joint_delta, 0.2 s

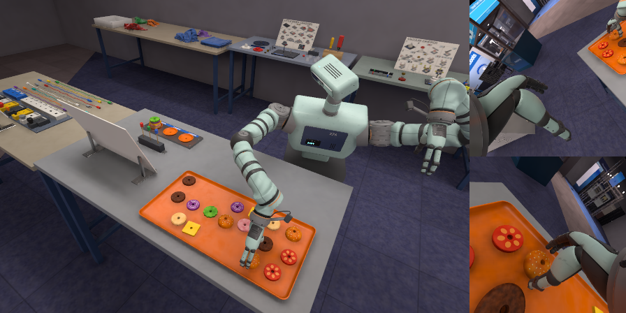R joints 102 44 -77 60 -139 78 -144, 752 -182 35, 1 0 -100, 97 -24 1, 66, tips 12 0 104, 18 79 105, 3 78 105. L joints 124 84 -54 106 141 -128 98, 483 244 331, 0 0 -100, -100 0 0, 81, tips 13 10 103, 18 -89 104, 3 -90 105. Torso joints 137. Base. Camera 1221 -133 782, -77 -20 -61, -28 96 4

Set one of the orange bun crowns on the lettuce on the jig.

R487495498501494486514491t500505500i500495500m500495500 B500500500
